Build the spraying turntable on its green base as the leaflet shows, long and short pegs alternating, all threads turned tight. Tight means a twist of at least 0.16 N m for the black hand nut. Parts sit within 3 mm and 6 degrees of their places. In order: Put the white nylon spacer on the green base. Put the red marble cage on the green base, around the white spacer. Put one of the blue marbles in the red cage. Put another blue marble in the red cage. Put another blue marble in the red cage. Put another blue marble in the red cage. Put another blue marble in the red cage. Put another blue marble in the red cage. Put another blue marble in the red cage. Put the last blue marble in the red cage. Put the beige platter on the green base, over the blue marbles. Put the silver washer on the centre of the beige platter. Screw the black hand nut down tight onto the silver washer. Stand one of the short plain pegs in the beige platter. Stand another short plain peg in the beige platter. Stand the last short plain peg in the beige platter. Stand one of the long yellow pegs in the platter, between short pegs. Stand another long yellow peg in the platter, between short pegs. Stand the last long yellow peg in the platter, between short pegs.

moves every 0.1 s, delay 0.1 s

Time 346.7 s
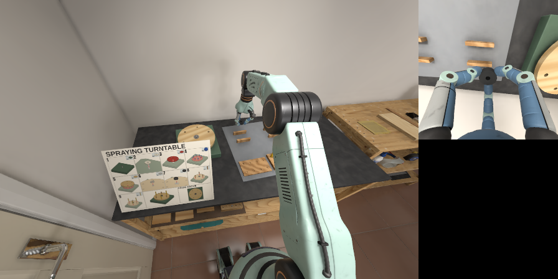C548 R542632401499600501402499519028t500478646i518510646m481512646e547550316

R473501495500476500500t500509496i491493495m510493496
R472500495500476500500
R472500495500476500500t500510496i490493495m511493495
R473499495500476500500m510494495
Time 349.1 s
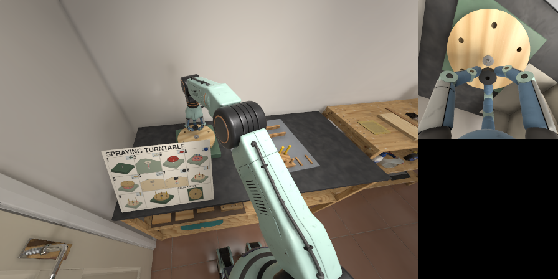C548 R478632389500600500518500402028t500478646i518510646m481511646e516555311

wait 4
R500504500
R500510500
R500518500
R501522500
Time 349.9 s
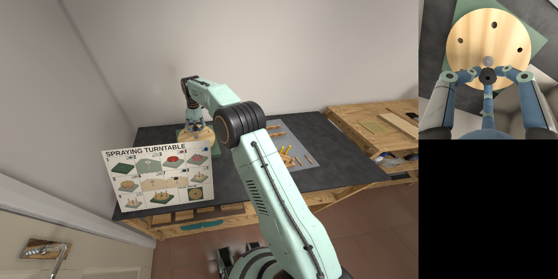C548 R478634389499600500517500402028t500478646i518510646m481511646e516556311

R501519501
R500514501
R500511500
R500510499
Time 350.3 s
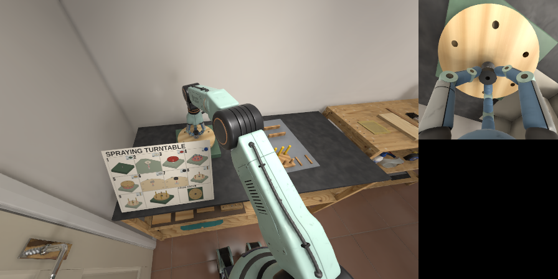C548 R478642389500600500517500402028t500478646i518510646m481511646e516558313

R500508500
R500507500
hold
R500501500
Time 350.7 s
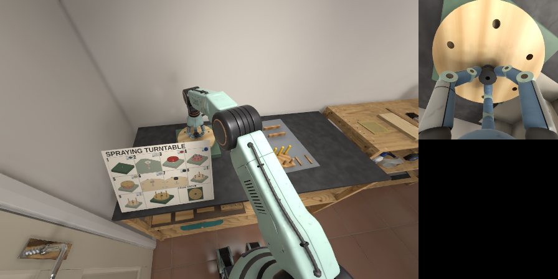C548 R478646389500600500517500402028t500478646i518510646m481511646e515560313

Ri492493496
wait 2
R500501500500524500500t500515493i485489492m516490491
R499501500500549500500t500521490i479486487m523486486
R499501500500558501500t500522489i476485485m524484485
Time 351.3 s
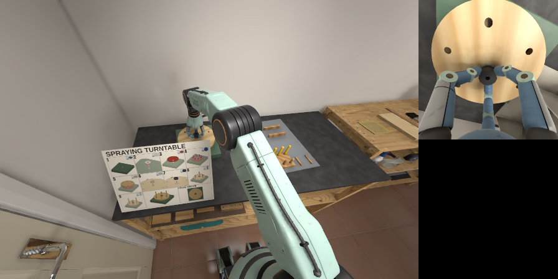C548 R478646389500600500492500400027t500478646i518509646m482511646e515560313

R500500500500558501500t500525487i473484482m526482483
R500500500500559501500t500527485i470482479m528481480
R499500501499560501500t500528484i470481478m529480478
R499500501499558501500
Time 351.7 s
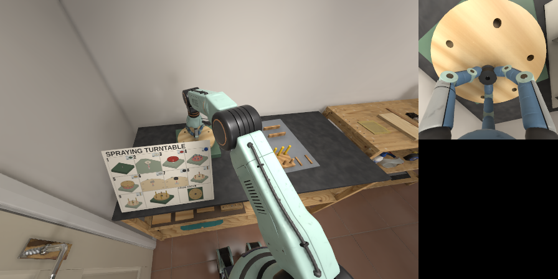C548 R478647389500600501418500443026t500479646i518509646m482511645e515559313

R499500501500558501500
R499500501500559501500i469481477
R500500501500559501500
R500500501500558501500
